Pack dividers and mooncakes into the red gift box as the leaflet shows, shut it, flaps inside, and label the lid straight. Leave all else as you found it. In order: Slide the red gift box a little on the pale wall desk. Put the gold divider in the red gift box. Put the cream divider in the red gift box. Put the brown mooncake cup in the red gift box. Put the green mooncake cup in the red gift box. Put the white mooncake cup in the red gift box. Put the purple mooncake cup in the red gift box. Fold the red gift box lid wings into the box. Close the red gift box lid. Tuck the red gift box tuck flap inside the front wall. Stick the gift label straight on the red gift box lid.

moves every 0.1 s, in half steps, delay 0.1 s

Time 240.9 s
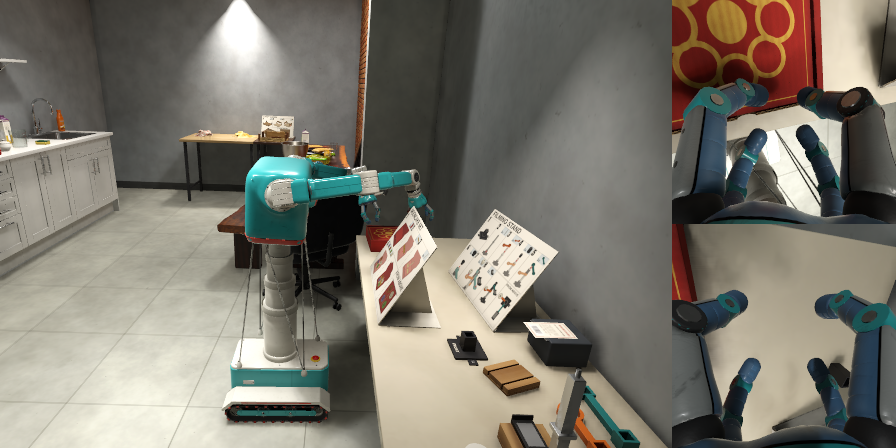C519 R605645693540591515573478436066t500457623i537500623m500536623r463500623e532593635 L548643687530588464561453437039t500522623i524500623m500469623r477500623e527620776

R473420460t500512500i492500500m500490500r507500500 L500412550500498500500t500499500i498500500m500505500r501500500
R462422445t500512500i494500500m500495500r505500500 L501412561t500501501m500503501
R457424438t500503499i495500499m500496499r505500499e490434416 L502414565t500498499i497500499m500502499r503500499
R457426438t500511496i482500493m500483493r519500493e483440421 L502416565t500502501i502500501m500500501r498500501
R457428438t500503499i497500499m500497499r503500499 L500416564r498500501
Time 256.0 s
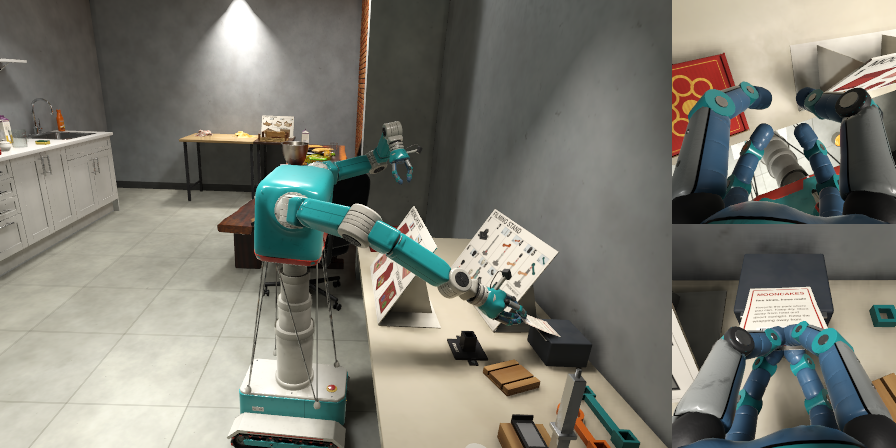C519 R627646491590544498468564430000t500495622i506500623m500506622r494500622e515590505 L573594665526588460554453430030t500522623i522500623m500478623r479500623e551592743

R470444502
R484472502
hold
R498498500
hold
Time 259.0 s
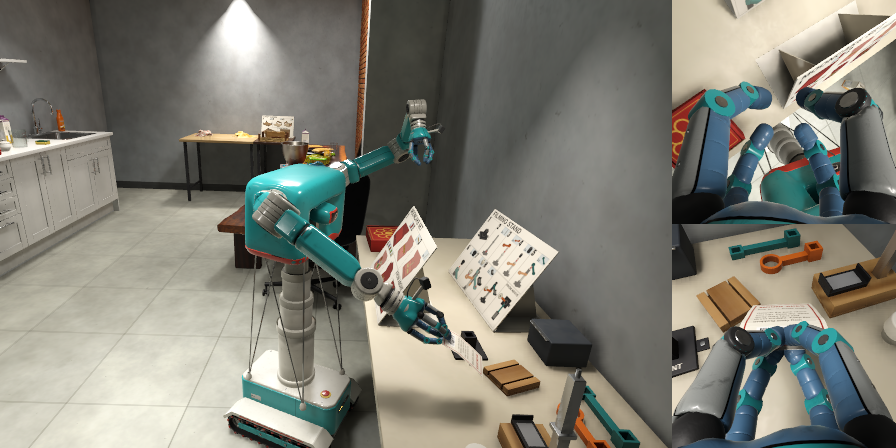C519 R555639446583543464444564447000t500495622i506500623m500506623r494500622e457584500 L585570641508588453523453415030t500522623i522500623m500478623r479500623e580574718

R497500499t501516489m502476482r523498483 L498498496 B503481420
R496500497t501516489m502476482r523498483 B504478421
R501498502500500500500t501516489m502476482r523498483 B504476427
R501494502t501516489m502476482r523498483 B504473430
Rt501516489m502476482r523498483 B503470430
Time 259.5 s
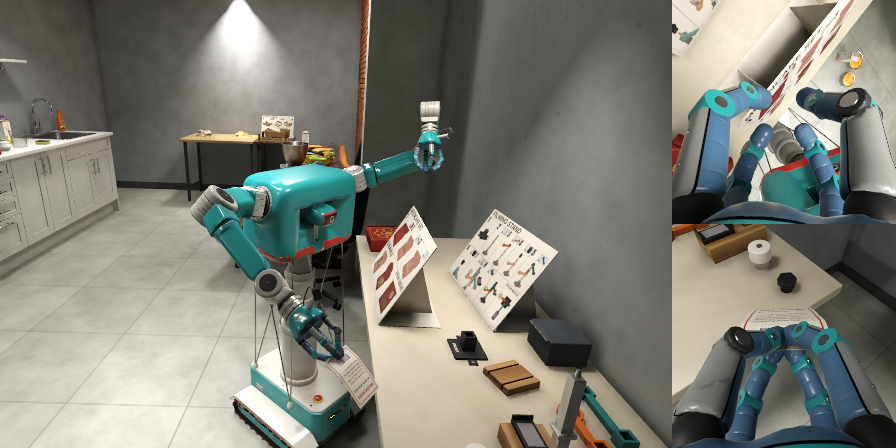C519 R498639430569544442431564466000t500495622i506500623m500506623r494500622e422584509 L583570608495588453498453412030t500522623i522500623m500478623r479500623e598574687

Rt501516489m502476482r523498483 B503467429
Rt501516489m502476482r523498483 B503465431
Rt501516489m502476482r523498483 B503462438
Rt501516489m502476482r523498483 B502458445
Rt501518487i472500477m502473478r526498479 B502456448
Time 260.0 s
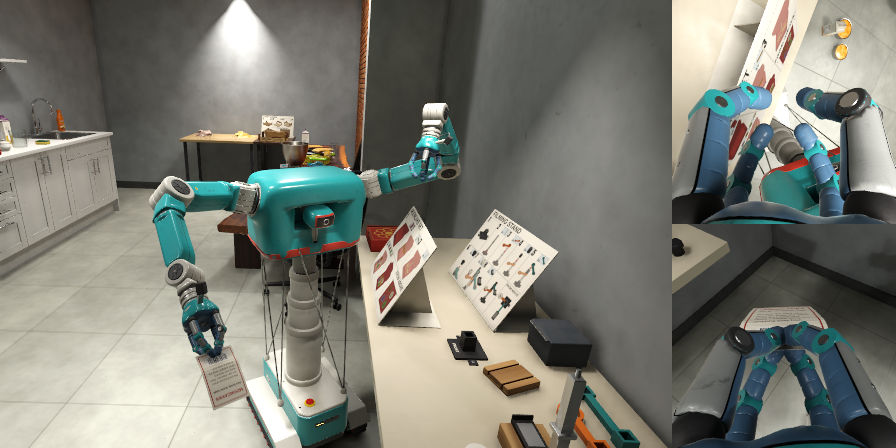C519 R428639432545544422423564492000t500495622i506500623m500506623r494500622e382584535 L569570570479588458468453418030t500522623i522500623m500478623r479500623e611574635

R500498500t501516489i475500481m502476482r523498483 B501453452
Rt501516489m502476482r523498483 B501451457
Rt501516489m502476482r523498483 B500448462
Rt501516489m502476482r523498483 B500446467
Rt501517488i474500479m502474480r524498481 B499444473
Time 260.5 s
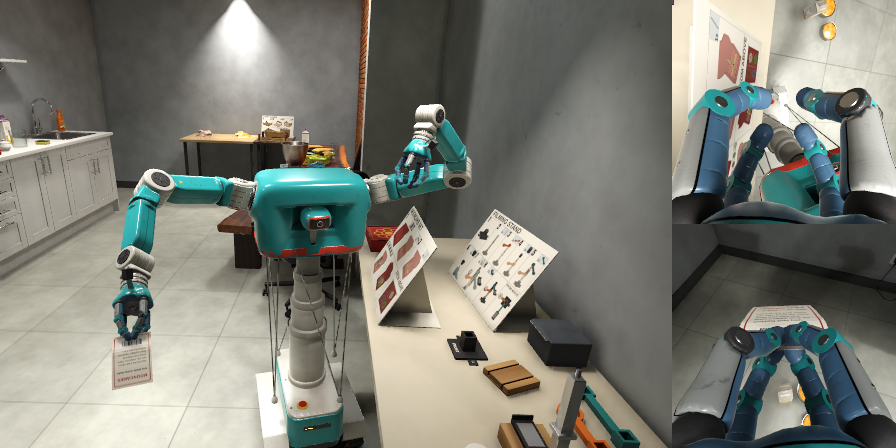C519 R383639446525544414424564510000t500495622i506500623m500506623r494500622e363584557 L553570547470588464449453428030t500522623i522500623m500478623r479500623e609574601

R501498498t501517488i474500480m502475480r524498482 B498442479
Rt501517488i474500479m502474480r524498482 B498441481
R497494503t501516489i475500481m502476482r523498483 B498439483
Rt501518487i472500477m502473478r526498480 B498437496
Rt501516489i475500481m502476481r523497483 L502498500 B497436505
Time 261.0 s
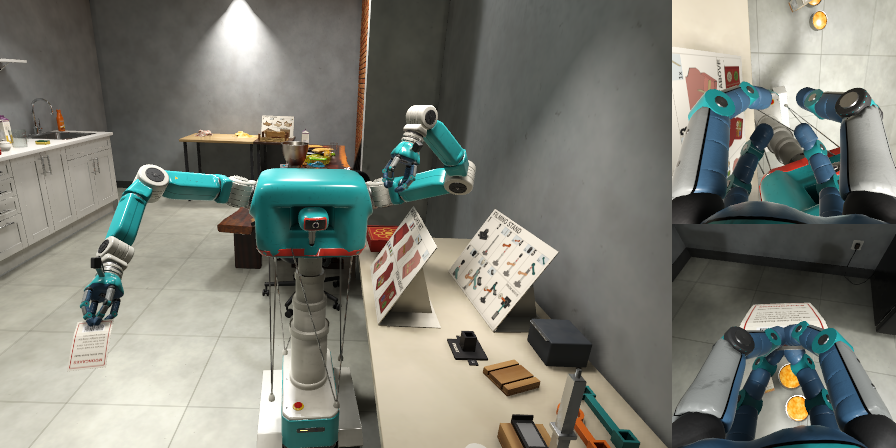C519 R363639456514544411425564519000t500495622i506500623m500506622r494500622e356584569 L543571536466588468441453434030t500522623i522500623m500478623r479500623e605574583

R506494501t501518487i472500477m502473478r526498480 B496436509
Rt501517488i474500479m502474480r524497482 B493436509
Rt501516489i475500481m502476482r523497483 B486437509
Rt501517488i474500479m502474480r524497482 B478439500
R494494507t501519486i471500475m502472476r527497478 B471441504
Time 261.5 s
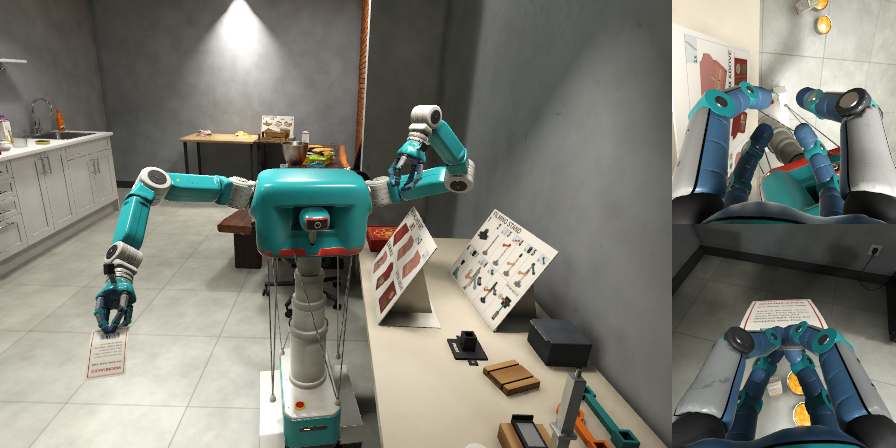C519 R377639450521544413424564513000t500495622i506500623m500506623r494500622e360584562 L550571544468588465446453430030t500522623i522500623m500478623r479500623e608574594

Rt501516489i475500481m502476482r523497483 B464442514
Rt501516490m502476482r522497484 L502496507 B457444522
Rt501516489m502476482r522497484 B451446530
R501496503t501516489m503476482r522497484 B446448537
Rt501516489m503476482r522497484 L498498504 B441451543
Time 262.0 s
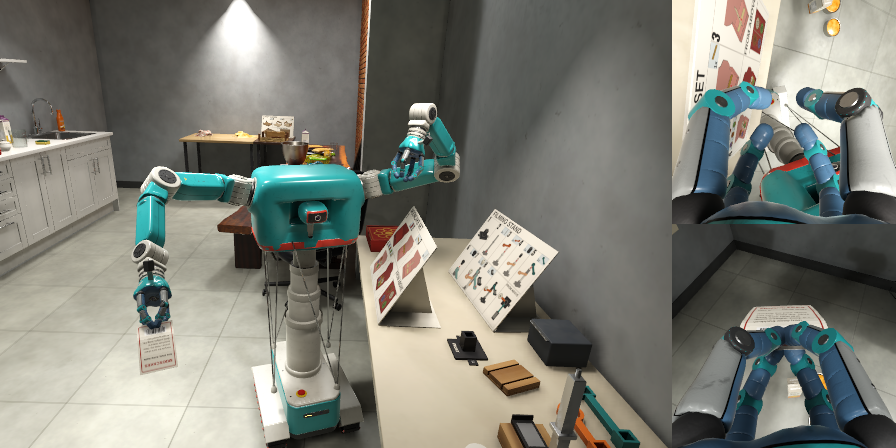C519 R405639457537544418423564499000t500494622i506500623m500506623r494500622e369584564 L558570582475588460460453421030t500522623i522500623m500478623r479500623e605574643

R502498501t501516489m503476482r522497484 L501498503 B436455549
Rt501516489i475500480m503476482r522497484 B434458552
Rt501516489m503476482r522497484 B432462555
R498498499t501516489m503476482r522497484 L499498502 B431466556
Rt501516489i474500480m503476482r522497484 L500498500500498500500 B431469559
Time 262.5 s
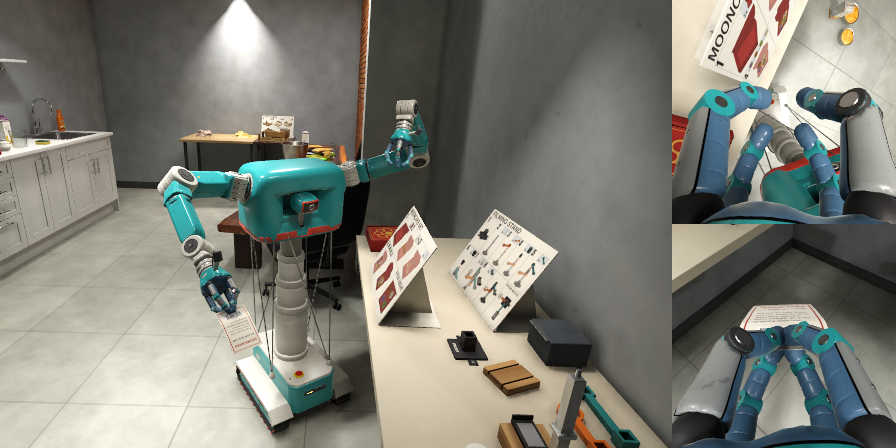C519 R442639474556544430426564480000t500494622i506500623m500506623r494500622e378584567 L558571633486588455481453414030t500522623i522500623m500478623r479500623e592574697

R499496501t501516489m503476482r522497484 B433474557
Rt501516489i474500479m503476482r522497484 B436478554
Rt501516489m503476482r522497484 B439481553
Rt501516489m503476482r522497484 L500498500 B443485550
Rt501516489m503477483r522497485 B448488542
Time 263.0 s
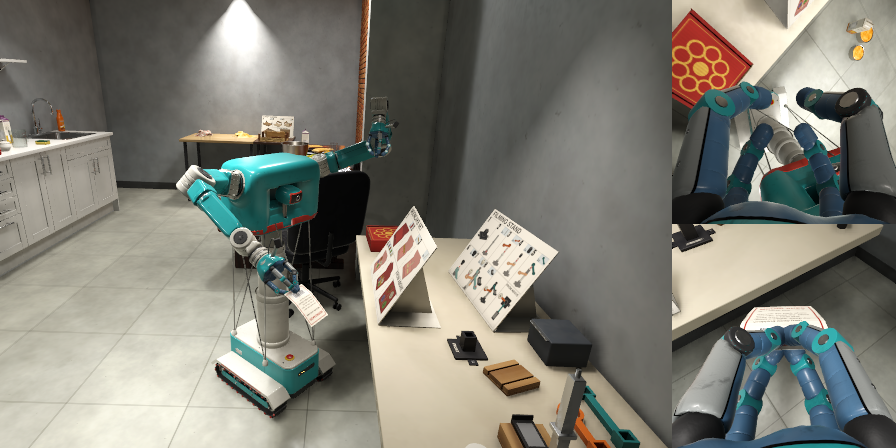C519 R480639506575544450435564458000t500494622i506500623m500506623r494500622e392584576 L543570693501588452509453412030t500522623i522500623m500478623r479500623e551574770

Rt501516489m503477483r522497485 B454491536
R499500498t501516489m503477483r522497485 B461494529
Rt501516489i473500478m503477483r522497484 B468496521
Rt501516489m503477483r522497484 B476498514
R497498499t501516489m503477483r522497484 L501498497 B483499508
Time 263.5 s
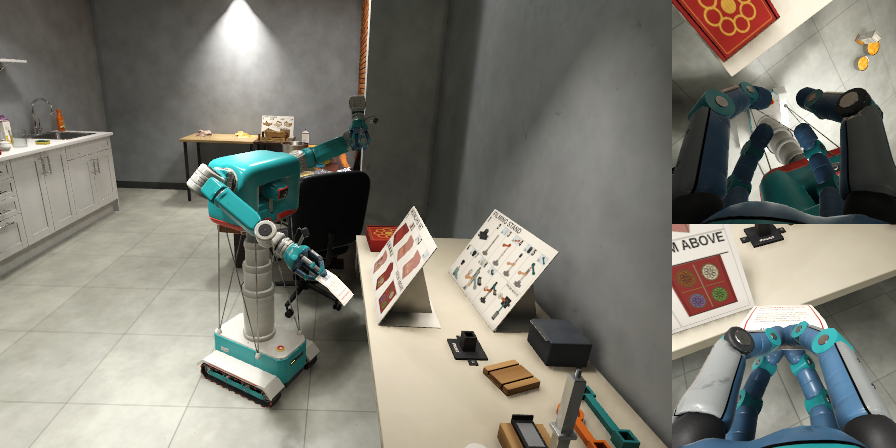C519 R493639527582544462442564449000t500494622i506500623m500506623r494500622e396584583 L527570721508588453522453415030t500522623i522500623m500478623r479500623e524574798

Rt501516489m503477483r522497484 B491500504
Rt501516489m503477483r522497485
Rt501516489m503477483r522496484 L500498500
Rt501516489i473499477m503477483r522496484
Rt501516489m503477483r521496484
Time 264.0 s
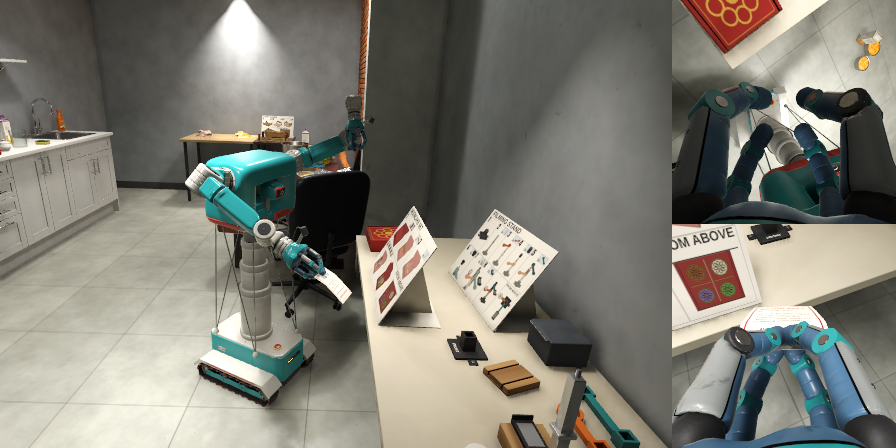C519 R492639528582544462442564449000t500494622i506500623m500506623r494500622e394584584 L526571722508588453522453415030t500522623i522500623m500478623r479500623e521574800

Rt501516489m503477483r521496485
Rt501516489m503477483r521496485
Rt501516489m503477483r521496485
Rt501516489i472499476m503477483r521496485
Rt501516489i472499476m503477483r521496485
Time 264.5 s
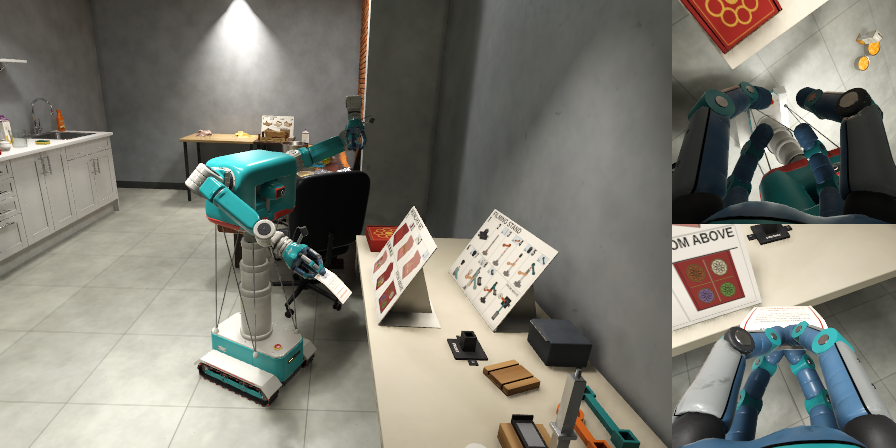C519 R492639528582544462442564449000t500494622i506500622m500506623r494500622e394584584 L525571722508588453522453415030t500522623i522500623m500478623r479500623e521574800

Rt501516489i472499476m503477483r521496485
R501498513t501516489i472499476m503477484r521496485 L504506500499502498500 B500500500
R504496535501498502500t501516489i472499476m503477484r521496485 L514524498499508494500
R504492550501496502500t501516489i472499476m503477484r521496485 L523538499499510492500
R507486556500494500500t501516489i472499475m503477483r521496485 L528542499498512490500
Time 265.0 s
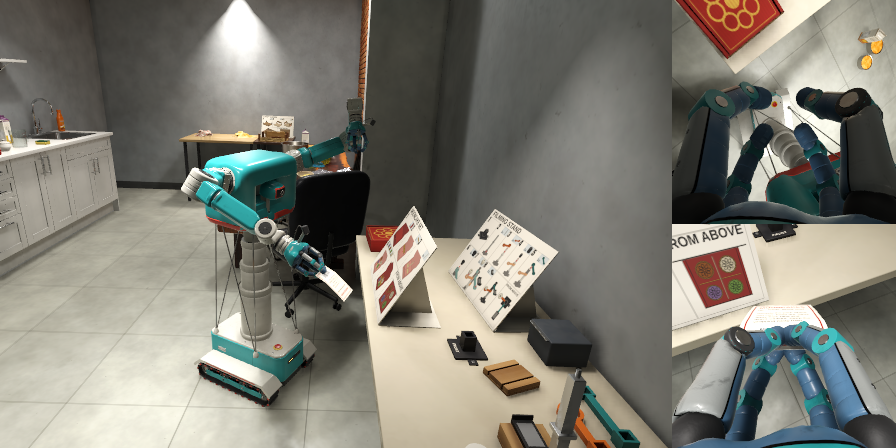C519 R493639534582545464443563448000t500494622i506500622m500506623r494500622e388589582 L529576721509588452517452414030t500522623i522500623m500478623r479500623e522577801

R510486568500494500500t501516489i472499475m503477483r521496485 L536554498497516488500
R512484588501494502500t501516489i472499475m503477483r521496485 L545568494496520486500
R513484601501492502500t501516489i472499475m503477483r521496485 L551578493497520484500
R517482604501492502500t501516489i472499475m503477483r521496485e496500500 L552580495497522482500
R516484602501492502500t501516489i472499475m503477484r521496486e504498500 L552582495497522482500
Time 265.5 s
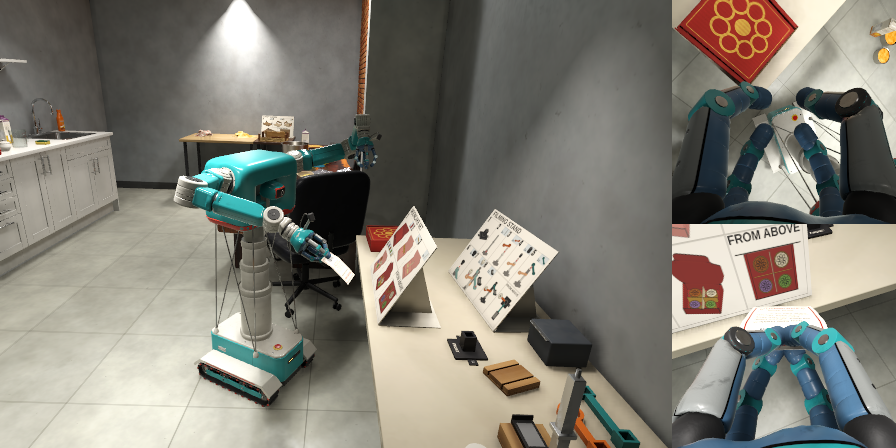C519 R497635557583546469445563445000t500494622i506500622m500506623r494500622e383593581 L542594719511585448494449414030t500522623i522500623m500478623r479500623e523590806

R516484602501492502500t501516489i471499475m503477484r520496486e509496501 L552580495497522482500
R514486603501492502500t501516489i471499475m503477484r520496486 L553580492497522482500
R515484605499492503500t501516489i471499475m503478484r521496486 L553580492497522482500
R515486605500492504500t501516489i471499475m503478484r521496486 L552580495497522482500
R517484604502492504500t501516489i471499474m503478484r521496486 L552580495497522482500
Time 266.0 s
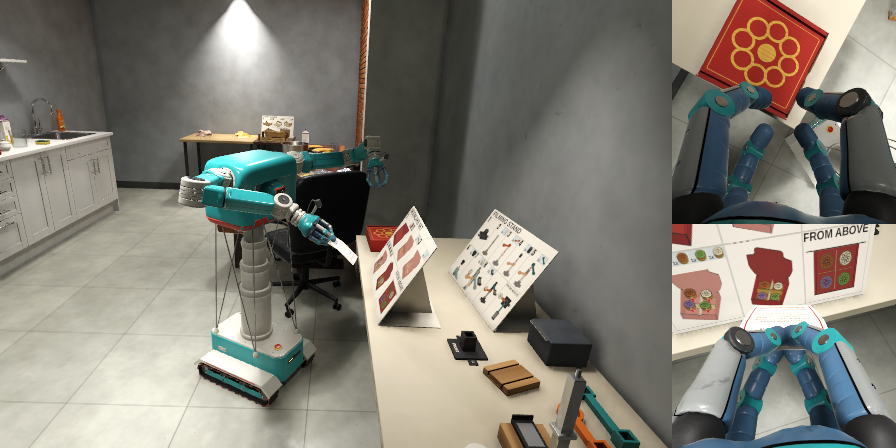C519 R501632586584548475447561441000t500494622i506500622m500506623r494500622e388593582 L557617717513581443468449420030t500522623i522500623m500478623r479500623e524603809

R518486601501492502500t501516489i471499474m503478484r521496486e543500503 L552580495497522484500
R519488599501492502500t501516489i471499474m503478484r521496486e551498506 L552580495497522484500
R523492599502492504500t501517488i476500481m502477483r521496485e561500511 L553580492497522482500
R529496598502492504500m503477483r521496484e569506514 L551580493497522482500
R535496596499492503500t500518487m503477483r521496484e579508521 L538556497497516488500
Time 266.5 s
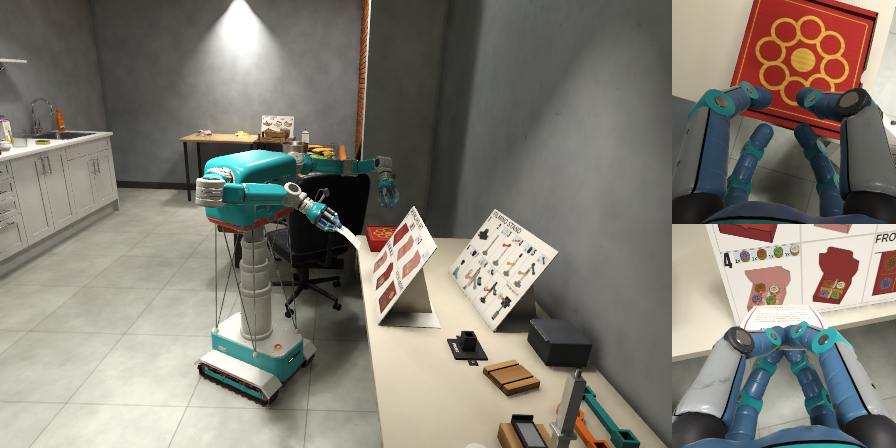C519 R507630610584550481450561438000t500495622i506500622m500506623r494500622e399593583 L570637715513578439447453429030t500522623i522500623m500478623r479500623e524613807

R540498592499492503500m503477483r521496485e578510523 L515520500498506494500
R543504590501492502500m503477483r521496485e581510531
R549508588501492502500m503477483r521496485 L496496502
R554510585501492502500m503477483r521496485
R557514587501492502500m503477483r521496485
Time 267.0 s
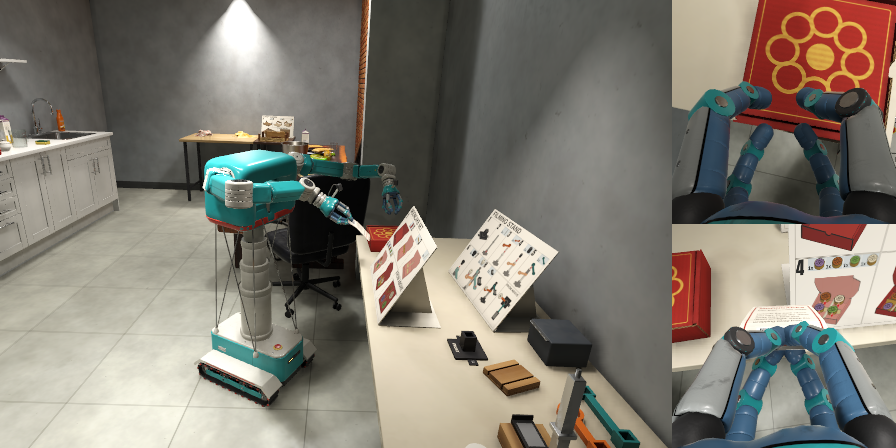C519 R521632637584553488454560435000t500495622i506500622m500506623r494500622e425597593 L574642714513576437442454433030t500522623i522500623m500478623r479500623e524617805

R555512587501492502500m503477484r521496486e577502556
R554512585499492503500m503477484r521496486e573494562
R556512585499492503500m503477484r521496486e567504565
R556514585501492502500m503477483r521496485e562514567
R557514587501492502500m503477483r521496485e558510573
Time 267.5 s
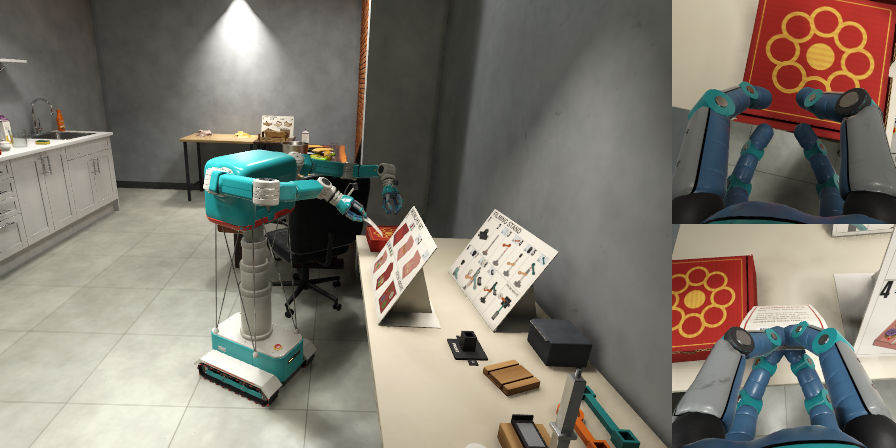C519 R536636658584555494457559432000t500495622i506500622m500506623r494500622e441597607 L574642714513576437442454433030t500522623i522500623m500478623r479500623e524617805

R556510585501492502500t500520485i473500478m503475481r523496483
R554510585501492502500t500522482i470500474m503472477r526497479
R556514585501492502500t500524480i468500471m503469474r529497476
R556512585501492502500i468500470m503469473r529497476
R554512585501492502500m502469473r529497476
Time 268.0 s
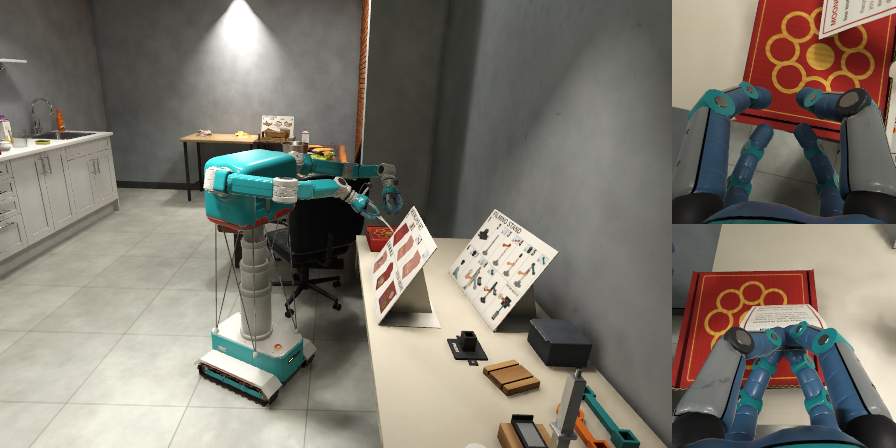C519 R554641683582557501460558429000t500495622i506500622m500506623r494500622e458602634 L574642714513576437442454433030t500522623i522500623m500478623r479500623e524617805

R537506560m503469473r529497476
R516500526m503469473r529497476
Ri468500471m503470474r528497477
Rt500518486i475500480m503477483r521496485
Rt500518487i476500481m503478484r520496486
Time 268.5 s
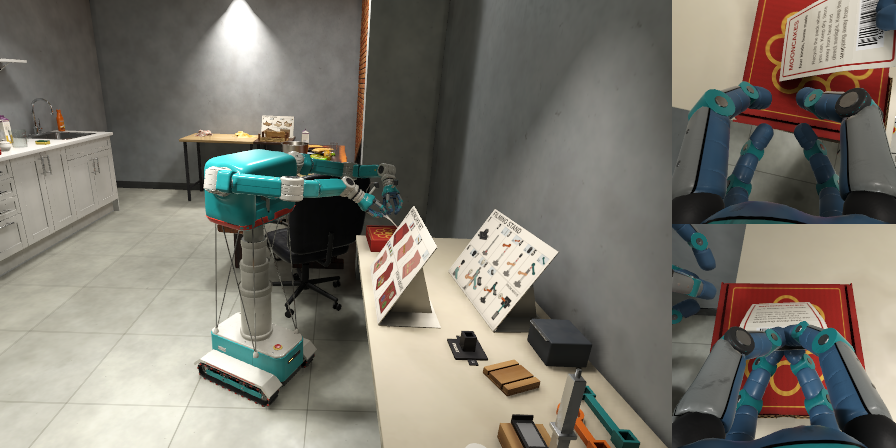C519 R559642691582557503462558428000t500495622i506500622m500506623r494500622e460603644 L574642714513576437442454433030t500522623i522500623m500478623r479500623e524617805

Rm503478484r520496486
Rm503478484r520496486
Rm503478484r520496486 L498494501
Rm503478484r520496486
Rm503478484r520496486
Rm503478484r520496486
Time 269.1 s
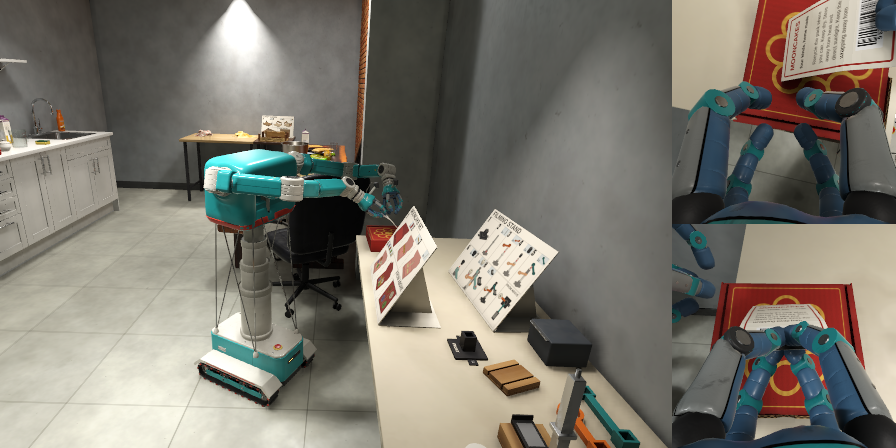C519 R559642691582557503462558428000t500495622i506500622m500506623r494500622e460603644 L574642714513576437442454433030t500522623i522500623m500478623r479500623e524617805

Rm503478484r520496487
R494502501500502500500t500519486m503478484r520497487 L497498499
R481516497502508499500m503478484r520497487 L497502493
R474528496504512498500m503478484r520497486 L497506488
R481532497503510501500m503478484r520497486 L498508486
R491530499m503478485r520497487 L496508486
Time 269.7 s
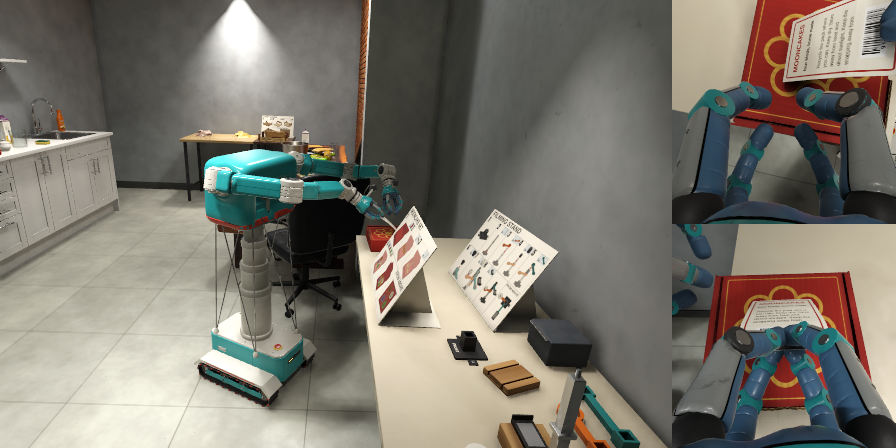C519 R555647690582557499458560432000t500495622i506500622m500506623r494500622e460606642 L574643712513576437442454433030t500522623i522500623m500478623r479500623e524618803

R494526502m503478485r520497487 L496506486
R496526502m503478485r520497487 L496506486
R498526501m503478485r520497487 L499506487
R498526501m503478485r520497487 L499508487
R498526501m503478485r520497487 L496508486
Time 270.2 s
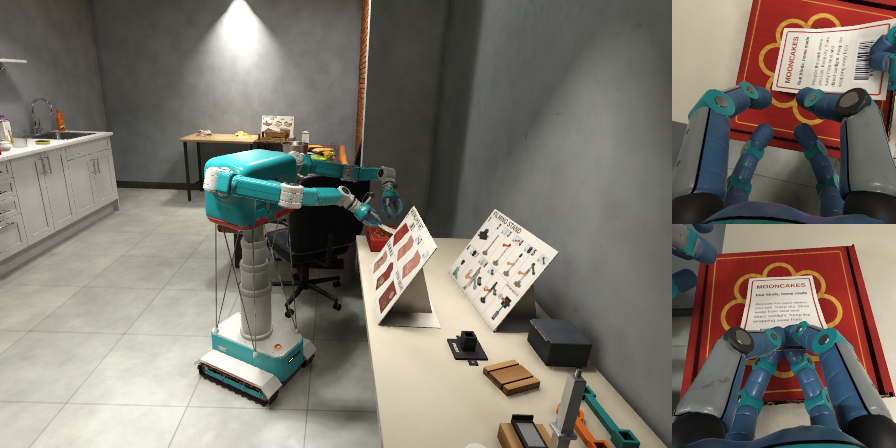C519 R555655690582557498457559432000t500495622i506500622m500506623r494500622e459611643 L574646709513576437442454433030t500522623i522500623m500478623r479500623e525619800

R498522501m503478485r520497487 L497506488
R498510501m503478485r520497487
R498502501m503478485r520497487
Rm503478485r520497487
Rm503478485r520497487
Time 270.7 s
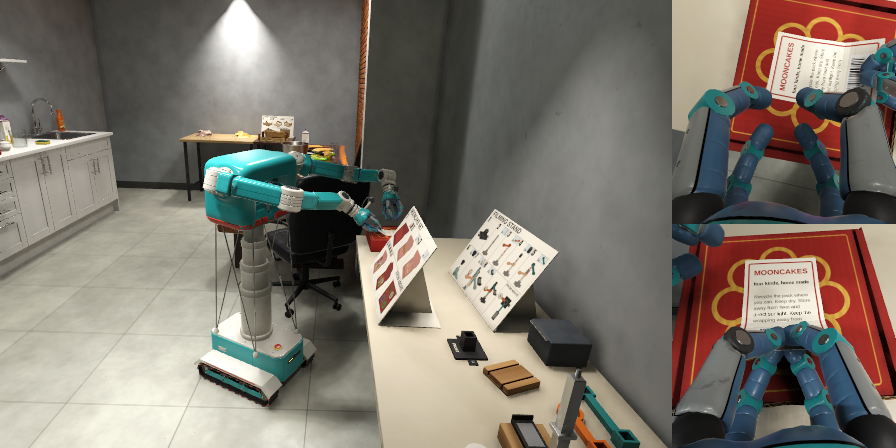C519 R554659690582557498457559432000t500495622i506500622m500506623r494500622e459613643 L573647707513576437442454433030t500522623i522500623m500478623r479500623e525620799

Rm503478485r520497487 L499498492
Rt500519485m503478485r520497487 L500502470
Rm503478485r520497487 L500506450
Rm503478485r519497487 L500508444
Rm503478485r519497487 L500508445
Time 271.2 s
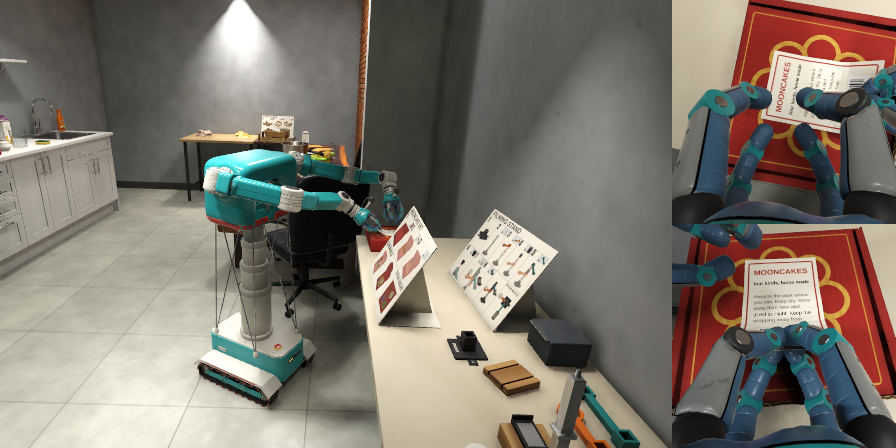C519 R554659690582558498457559432000t500495622i506500622m500506623r494500622e459613643 L574649699513576437442454433030t500522623i522500623m500478623r479500623e526620794

Rm503478485r519497487 L500512454
Rm503478485r519497487 L499516468
Rm503478485r519497487 L498518481
Rm503478485r519497487 L498516490
Rm503478485r519497487 L498514496
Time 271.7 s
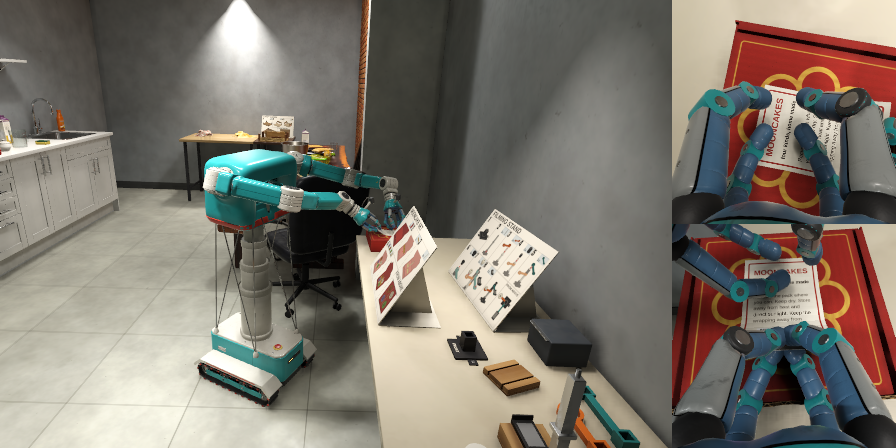C519 R554659690582558498457559432000t500495622i506500622m500506623r494500622e459613643 L574654689513576437442454432030t500522623i522500623m500478623r479500623e526623783

Rm503478485r519497487 L498512501
Rm503478485r519497487 L498510501
Rm503478485r519497487 L498508501
Rm503478485r519497487 L498504501
Rt500520485i475500481m503479485r519497487
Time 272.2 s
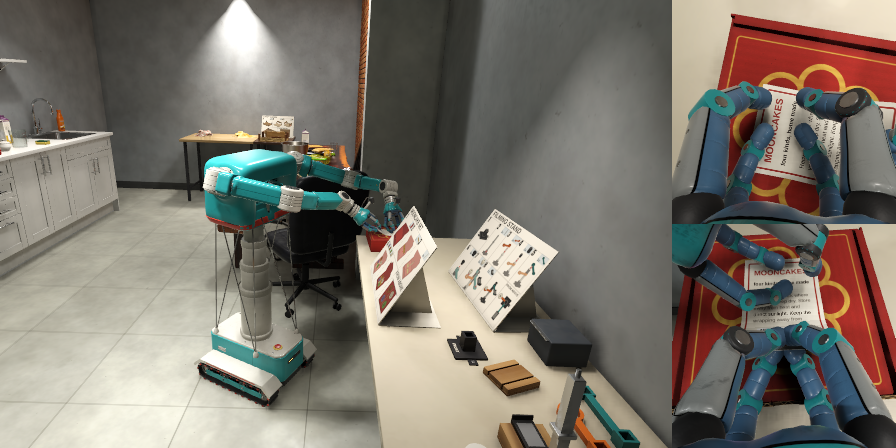C519 R554659690582557498457559432000t500495622i506500622m500506623r493500622e459613643 L574656689513576437442454433029t500522623i522500623m500479623r479500623e526624783

Rm503479485r519497487
Rm503479485r519497487 Lm500498501
Rt500513491i483500489m502485491r513498492 Lr498500501
R498496501t500503498i496500498m501496498r503500498
R496494502t500499500i501500500m500501500r499500500
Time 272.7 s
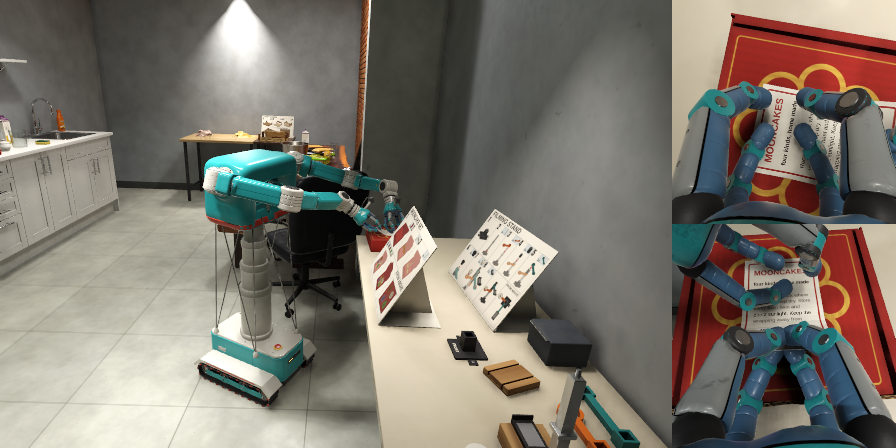C519 R554659690582558498457559432000t500495622i506500623m500506623r493500623e459613643 L574656689513576437442454433029t500522623i522500623m500480623r479500623e526624783

R496492502t500498500i502500500m500502500r498500500 Lm500497501
Rt500497500i503500500m500504500r497500500
R497494499t500495500i505500500m500507500r495500500 Lr497500501
R496492500t500486501i513500500m500517500r485500500
Rt500484501i516500500m500523499r480500499 Lm500496501
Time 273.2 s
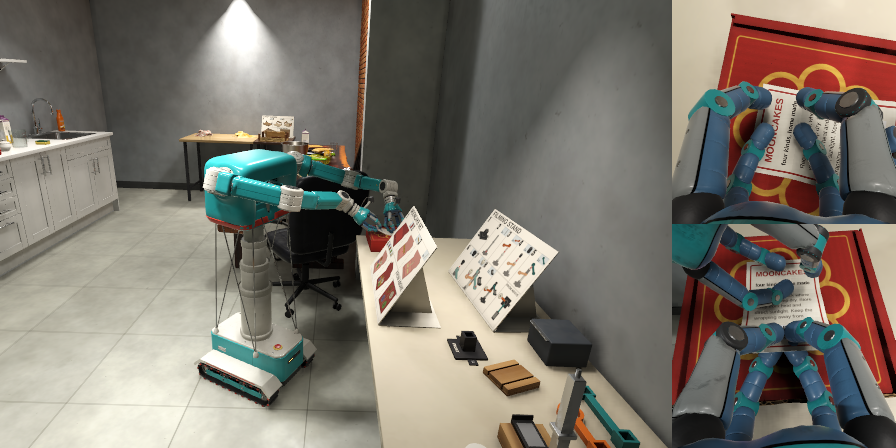C519 R554658690582557498457559432012t500487622i513500623m500512623r486500623e459613643 L574656689513576437442454433029t500522623i522500623m500480623r479500623e526624783

R496494500t500487500m500523498r480500498 Lr496500501
R497494499t500493500m500519498r491500500
Ri504500500m500513499r499500501 Lm500495502
Rr503500501
Rm500505501 Lm500495502
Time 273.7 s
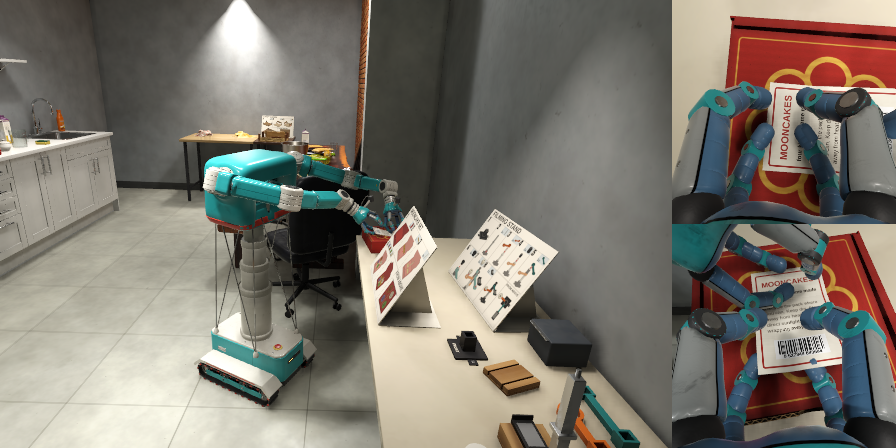C519 R554658691582557498457559432046t500474623i526500623m500533621r471500623e459612642 L574656689513576437442454433029t500522623i522500623m500479623r478500623e526624783

R495498498m500503501
R485496496m500501502 Lm500494502
R476494495m500500502
R472494497m500498501e498492479
R471494497m500497501e498490479 L497504503
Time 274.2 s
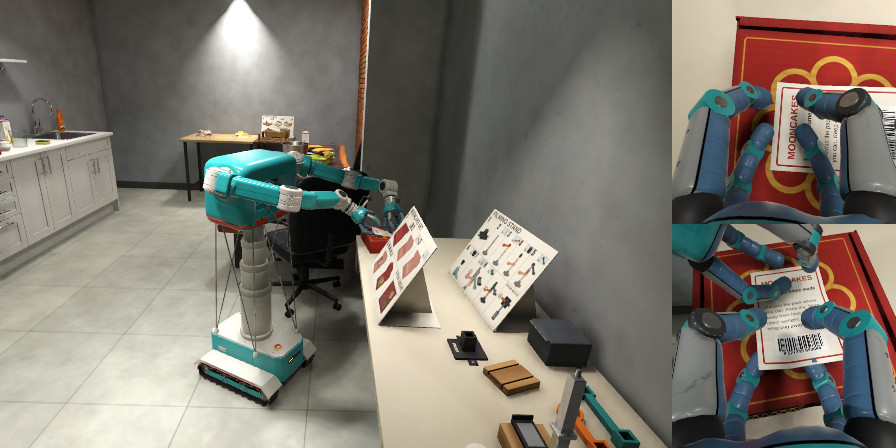C519 R550657690582557498457559432046t500474623i526500623m500533623r473500623e459612639 L574656689513576437442454433029t500522623i522500623m500479623r478500623e526624783

R472492497500500500500m500496500 L489504500r498500501
R471488497m500496500 L480504500m500494502
R466486497m500496500 L475504498
R469486498m500496500 L475504498r499500500
R480490498 L478504499
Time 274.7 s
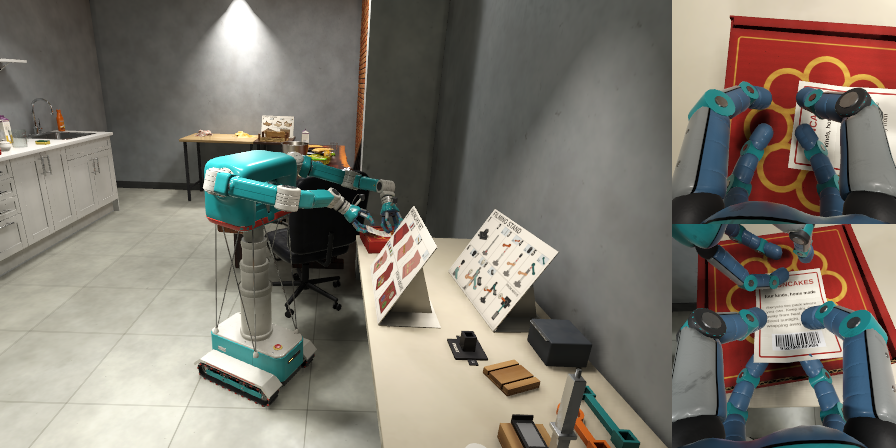C519 R542655689582557498457560432041t500474623i526500623m500528624r473500623e457610633 L570656688514576437442454433031t500522623i522500623m500477624r478500623e526625785

L478504499m500496501r500500501
L485504500r501500500
hold
Rm500499499 Lm500497501
hold
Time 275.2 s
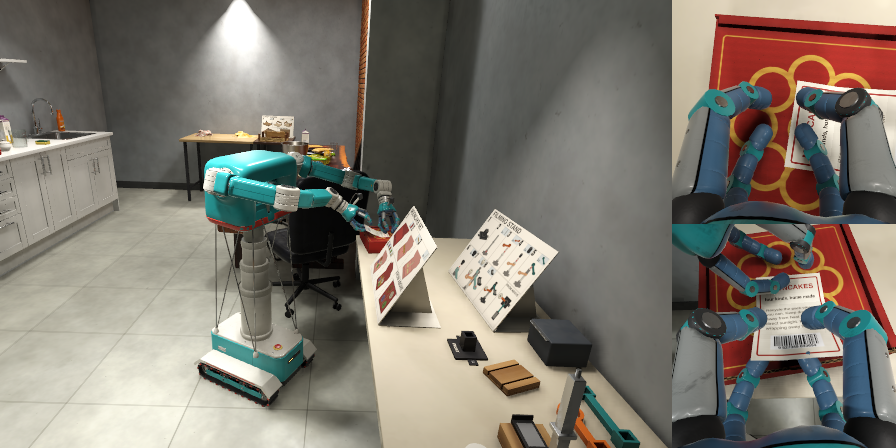C519 R541655689582557498457559432039t500474623i526500623m500526623r473500623e457610632 L567656688514576437442455432031t500522623i522500623m500477623r478500623e526625786

hold
hold
R496496502m500501500 L497490499
R498496501 L497478499m500498502
R509498501500498500500 L506468498500490500500m500500501
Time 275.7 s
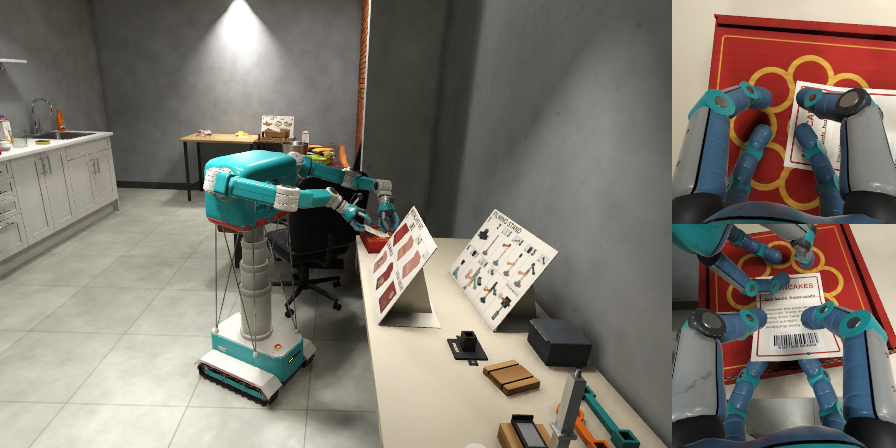C519 R541655689582557498457559432039t500474623i526500623m500526623r473500623e457610632 L567655688513577437442454432033t500522623i522500623m500475624r478500623e526624785

R522500501500494500500 L512468497500482500500m500503499
R528502503500492500500 L508480499500486500500
R528502503500492500500 L502490499
R527504506500492500500
R525506507500492500500
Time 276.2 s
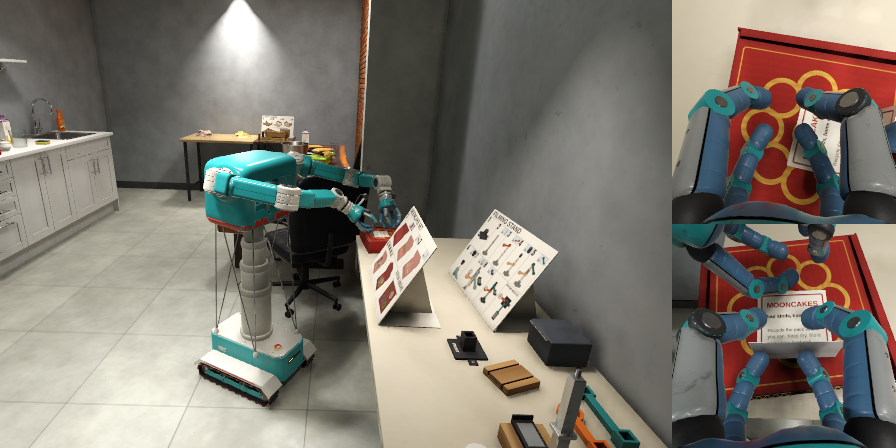C519 R548655689582557502461559430038t500474623i526500623m500525622r473500623e457610634 L569651687519577439449455427031t500522623i522500623m500478623r478500623e527622785

R515508504m500502501
R505508502
R500506500
hold
hold
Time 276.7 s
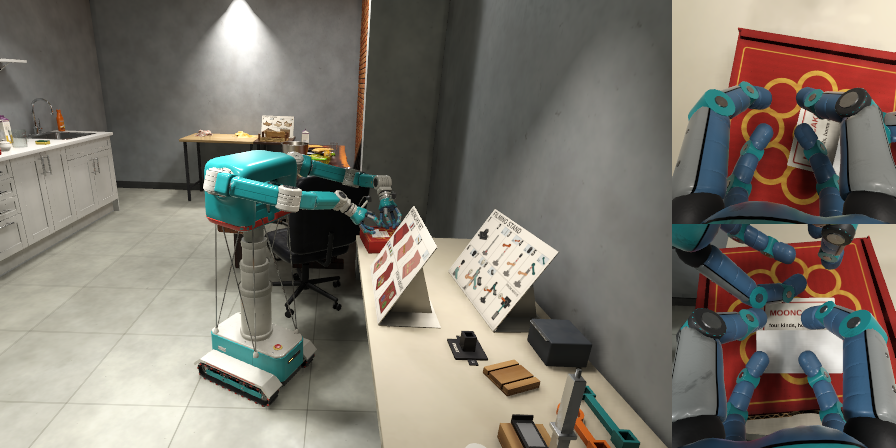C519 R551658690582557505462559429039t500474623i526500623m500526623r473500623e458611637 L569651687519577439448455427031t500522623i522500623m500478623r478500623e527622785

hold
R492494497500502500500
R483492492500504500500
R479492492500506500500
R479494492500506500500
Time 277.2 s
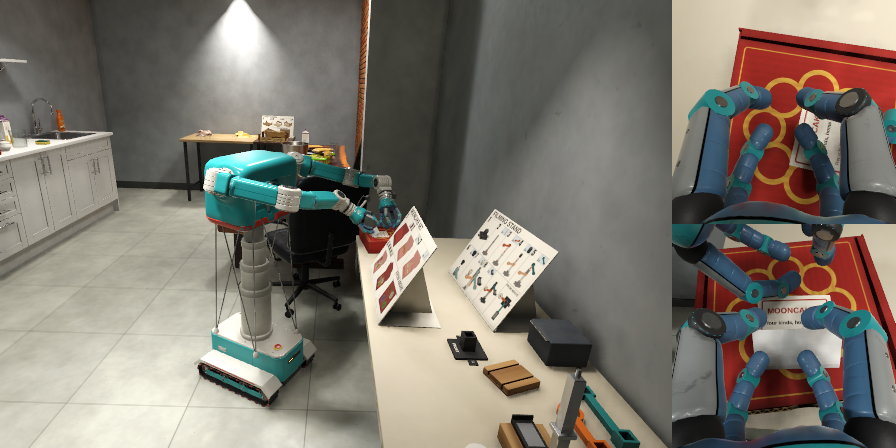C519 R548657688582557503461559430039t500474623i526500623m500526623r474500623e457611635 L569651687519577439448455427031t500522623i522500623m500478623r478500623e527622785

R479494492500504500500
R478496490500504500500r499500501
R481496491500504500500
R483494496
R482494499
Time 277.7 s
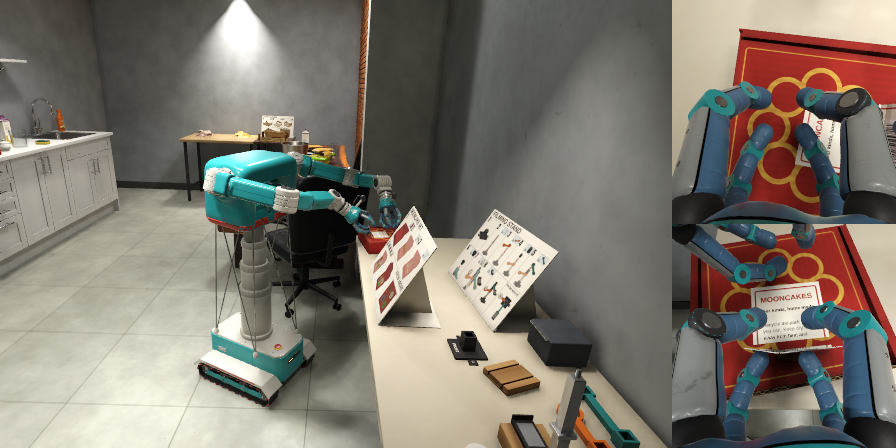C519 R544656686582557500458560431040t500474623i526500623m500527623r473500623e456611631 L569651687519577439448455427031t500522623i522500623m500478623r478500623e527622785

R482494499
R489496500
hold
R498496501
hold
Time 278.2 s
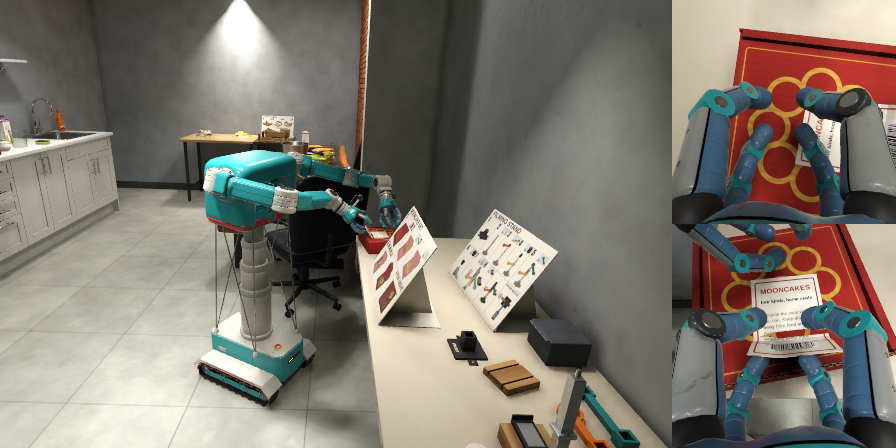C519 R541656686582557500458560431040t500474623i526500623m500527623r473500624e455611629 L569651687519577439448455427031t500522623i522500623m500478623r478500623e527622785

R498496501
hold
R498498501t500505500i495500500m500495500r506500500 L504500500500498500500
R497500499500496500500 L514508503500496500500
R497502497500494500500t500505500i495500500m500495500r506500500 L519512503500494500500
R498504496t500505500i495500500m500495500r506500500 L519514503500494500500
R499504498499496498500t500505500i495500500m500495500r506500500 L512512502500496500500
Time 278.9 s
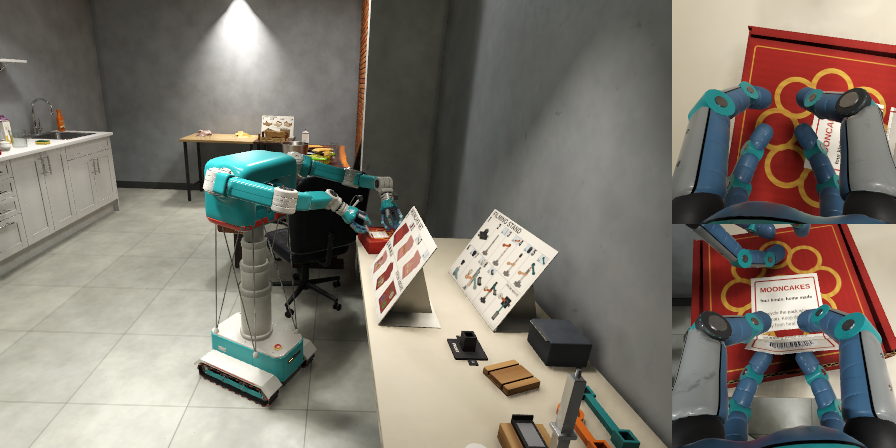C519 R541656685582557502460560430030t500479623i522500623m500522623r478500624e455611628 L572653687521577439451454426031t500522623i522500623m500478623r478500623e527623783

R498502496499494498500t500505500i495500500m500495500r506500500 L504510500
R497502497500494500500t500505500i495500500m500494500r506500499 L500508500
R497502497500494500500t500505500i495500500m500494500r507500499 L498508501
R497502497t500505500i495500500m500494500r506500500 L496506502
R497502497500496500500t500505500i494500500m500494500r505500500 L498502501
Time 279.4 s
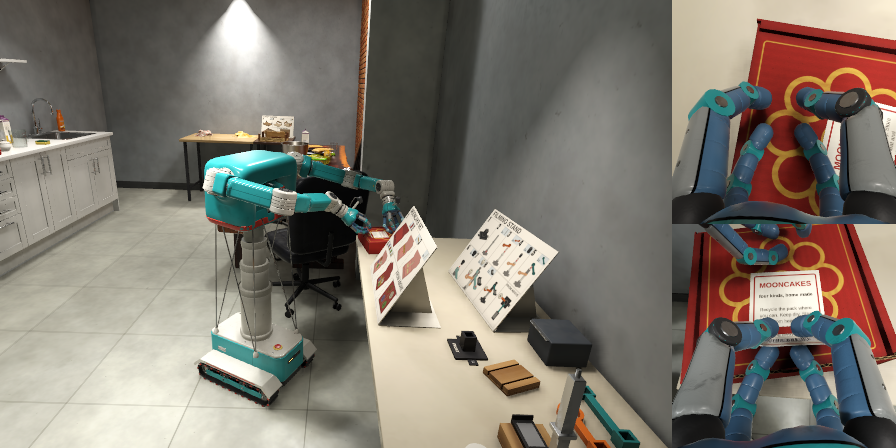C519 R541658685582557506464560428015t500487623i515500623m500515624r487500623e454612626 L574656687521577439452454425030t500522623i522500623m500478623r478500623e526624783

R498504496500494500500t500505500i494500500m500494500r505500500
R498504496500494500500t500505500i494500500m500494500r506500500 L498500501
Rt500500499i494500500m500494500r501500500
Rt500499499m500495499
Rt500511494i485500491m500484490r516500490 Lm500498501
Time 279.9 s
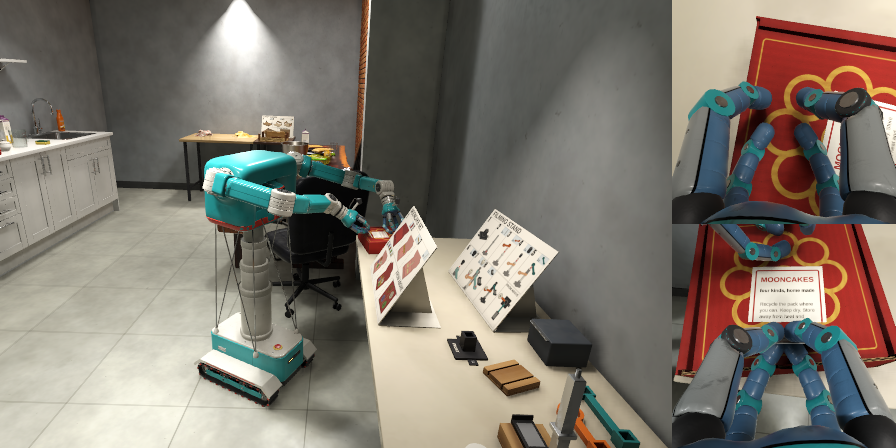C519 R540659684582557509467560427005t500491624i509500624m500509625r491500624e453612624 L574656687522577440452455425029t500522623i522500623m500479623r479500623e526624783

R502498499500500500500t500521487i473500478m500474479r528500479
R502498499t500527481i466500467m500466468r534500469
Rt500523483i468500470 Lm500497501
Ri469500471m500468470
Rr532500471
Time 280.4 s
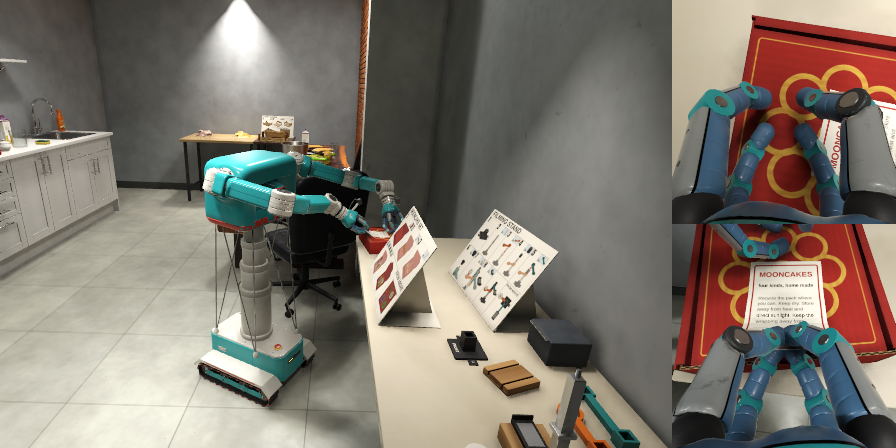C519 R540659684581557509467560427000t500494622i506500622m500506622r494500622e453612624 L574656687522577440452455425029t500522623i522500623m500479623r479500623e526624783

hold
Lm500496501
hold
hold
hold
